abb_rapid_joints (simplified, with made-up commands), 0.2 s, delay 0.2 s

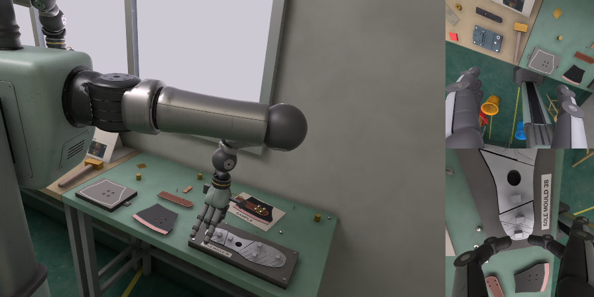R joints 92 89 -121 123 -69 -11 -40, 284 -433 59, -10 3 -99, -94 32 10, 24, tips 0 -22 129, 23 93 137, 0 20 131, -23 99 133. L joints 145 36 -123 119 -72 38 -104, 445 190 396, 0 0 -100, 0 -100 0, 126, tips 0 76 145, 23 -74 147, 0 -74 147, -23 -74 147. Torso joints 790. Base. Camera -495 -558 701, 90 14 -42, 19 -98 8
T_ROB_R: MoveAbsJ [92.1,89.3,-121.3,123.1,-68.9,-11.2,-40.1], v10, fine, tool0;
T_ROB_R: g_MoveTo 24.3;
T_ROB_R: Set_thumb [0.0,-22.0,128.9];
T_ROB_R: Set_index [23.0,92.9,137.2];
T_ROB_R: Set_middle [0.0,20.0,130.8];
T_ROB_R: Set_ring [-23.0,98.8,132.6];
T_ROB_L: MoveAbsJ [144.8,36.1,-123.1,118.6,-72.3,38.4,-104.3], v10, fine, tool0;
T_ROB_L: g_MoveTo 126.1;
T_ROB_L: Set_thumb [0.0,75.7,144.9];
T_ROB_L: Set_index [23.0,-74.0,146.6];
T_ROB_L: Set_middle [0.0,-74.0,146.6];
T_ROB_L: Set_ring [-23.0,-74.0,146.6];
Set_torso [790.2];
Set_base [0.0,0.0,0.0];

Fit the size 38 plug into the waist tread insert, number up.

T_ROB_R: MoveAbsJ [89.7,73.2,-117.9,123.0,-67.7,-9.4,-15.6], v400, fine, tool0;
T_ROB_R: g_MoveTo 30.7;
T_ROB_R: Set_thumb [0.0,-24.7,129.0];
T_ROB_R: Set_index [23.0,102.6,129.6];
T_ROB_R: Set_middle [0.0,22.7,130.7];
T_ROB_R: Set_ring [-23.0,102.0,130.0];
T_ROB_L: MoveAbsJ [144.8,36.1,-123.1,118.7,-72.3,38.4,-104.2], v10, fine, tool0;
